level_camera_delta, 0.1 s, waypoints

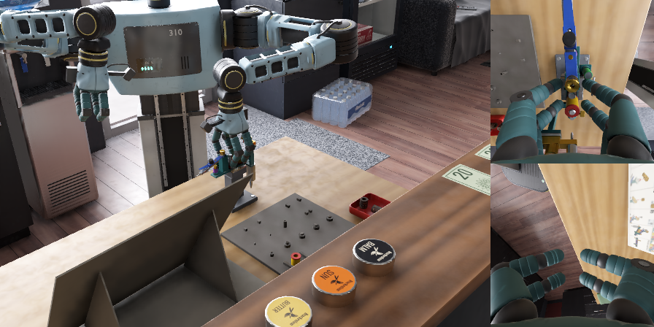R -358 519 1124, -19 98 -8, 40 0 -92, 18, tips 19 -17 109, 19 17 109, -19 17 109, -19 -17 109. L -52 689 1254, 0 100 0, -67 0 75, 27, tips 19 21 131, 19 -21 131, -19 -21 131, -19 22 131. Base. Camera 1639, -1 49 87, 100 3 0

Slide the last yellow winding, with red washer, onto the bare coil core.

R501500500500499500500t500500500i500500500m500500500r500500500 L500490500501500499501t500500500i500500500m500500500r500500500
